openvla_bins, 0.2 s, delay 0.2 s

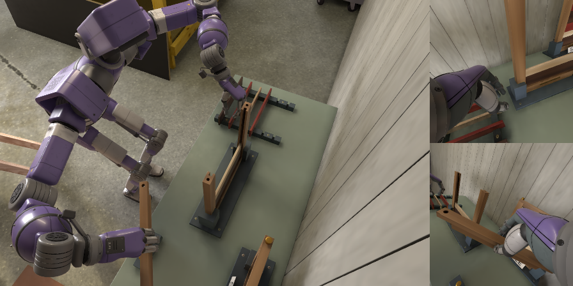R -179 244 782, 24 29 93, 96 -21 -18, 18, tips 16 29 125, 22 62 126, 4 62 125, -13 64 121. L 62 -113 1161, -10 78 61, -91 -33 27, 19, tips 15 -30 125, 21 -63 125, 4 -64 125, -12 -64 122. Base. Camera 1818, 0 -53 -85

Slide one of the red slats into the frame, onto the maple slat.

128 128 128 128 128 128 7 128 128 128 128 128 128 128 128 128 128 128 128 159 113 145 128 128 128 50 128 128 128 128 128 128 128 128 128 128 128 128 128 128 128
